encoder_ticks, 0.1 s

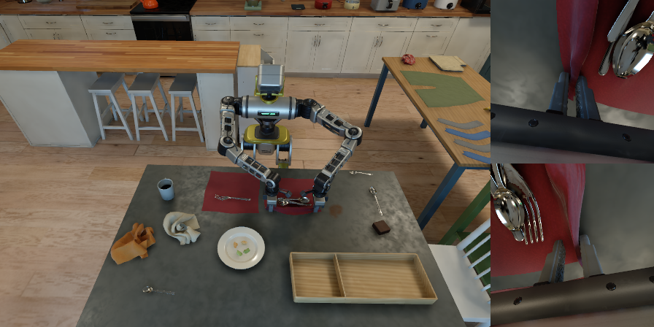R joints 82 0 -103 61 -91 75 -29, 489 34 13, -1 0 -100, 100 1 -1, 21. L joints 87 47 -110 87 89 -68 -49, 483 266 13, 1 0 -100, -100 -1 -1, 11. Torso joints 352. Base. Camera 1450 -19 1210, -73 -6 -68, -7 100 -1
2976,2047,877,2740,1017,2899,1721,21,3043,2579,795,3039,3061,1276,1496,11,352,0,0,2048

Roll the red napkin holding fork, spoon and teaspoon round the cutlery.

2973,2048,874,2741,1012,2893,1723,20,3037,2577,794,3034,3061,1280,1492,9,352,0,0,2048
